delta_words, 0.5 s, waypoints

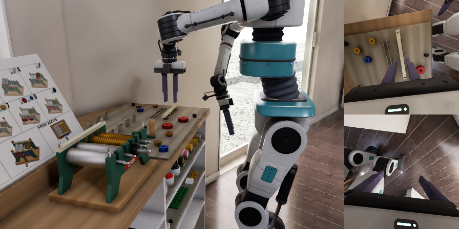R 291 560 1518, 26 94 -20, 17 16 97, 128. L -13 350 1354, 0 100 0, 95 0 -31, 32. Base. Camera 1175, -1 30 95, 100 2 0

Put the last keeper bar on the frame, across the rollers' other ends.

R right 0 L right 3 down 43 away 5 tipaway 0
